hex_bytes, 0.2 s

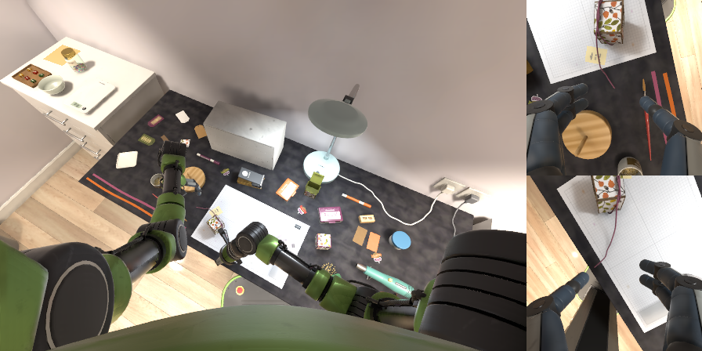R -112 907 166, -11 97 21, 79 -4 61, 70, tips 0 -44 144, 12 43 146, -12 43 146. L -309 905 375, 23 96 -15, -75 8 -65, 73, tips 0 45 145, 12 -45 147, -12 -45 147. Base. Head 0 62. Camera 1015, 0 88 47, 100 0 0

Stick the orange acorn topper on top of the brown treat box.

7A9A9F7C780176691984180080E7F18007EC7E68007EC7E68008008008008008006C8800800800800800800800800800800800800800800
